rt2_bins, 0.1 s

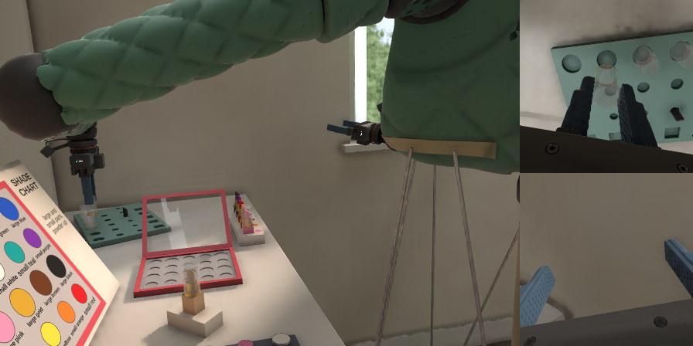R 510 -449 1004, 99 -2 17, -2 -100 1, 110. L 871 280 891, -1 0 -100, 71 -70 0, 25. Base. Camera -110 883 1155, 57 -79 -20, -82 -58 -5

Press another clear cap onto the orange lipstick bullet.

0 128 128 128 128 128 128 0 120 122 132 128 128 128 216 128 128 128
